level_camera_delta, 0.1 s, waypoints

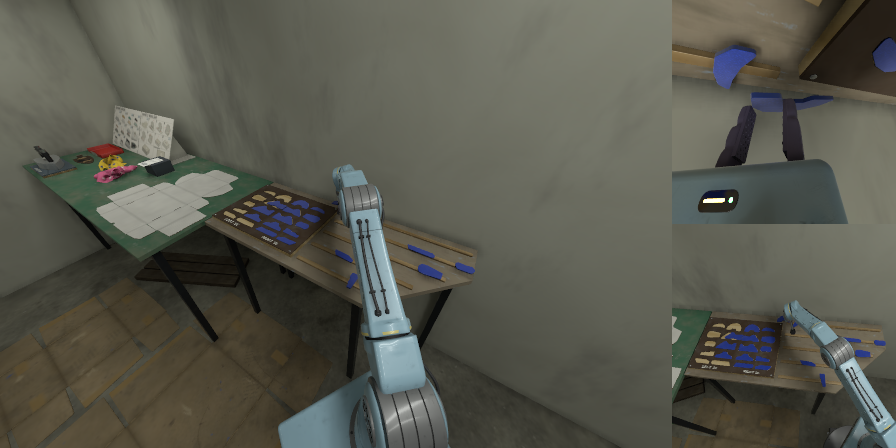R 35 555 868, 1 89 46, -100 3 -3, 33. Head -26 38. Camera 620, 0 62 79, 100 0 0

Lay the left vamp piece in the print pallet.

R505499483501495501498
